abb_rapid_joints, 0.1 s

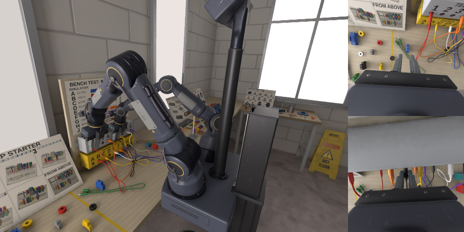R joints -31 64 -19 66 -14 39 31, 654 -5 178, 37 0 -93, 0 -100 0, 11. L joints 1 25 3 100 -31 44 19, 518 237 262, 26 0 -97, 0 -100 0, 20. Torso joints 583. Base. Camera -167 678 679, 47 -82 -32, -86 -50 4
T_ROB_R: MoveAbsJ [-30.6,63.8,-18.9,65.8,-14.5,39.5,30.5], vmax, fine, tool0;
T_ROB_R: g_MoveTo 11.0;
T_ROB_L: MoveAbsJ [0.8,24.7,2.9,100.0,-30.9,44.0,19.4], vmax, fine, tool0;
T_ROB_L: g_MoveTo 20.0;
Set_torso [583.3];
Set_base [0.0,0.0,0.0];

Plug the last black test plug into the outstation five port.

T_ROB_R: MoveAbsJ [-30.6,63.8,-19.1,65.9,-14.6,39.4,30.6], vmax, fine, tool0;
T_ROB_R: g_MoveTo 0.0;
T_ROB_L: MoveAbsJ [0.7,24.7,2.9,100.1,-30.9,43.9,19.4], vmax, fine, tool0;
Set_base [-0.3,0.0,0.0];
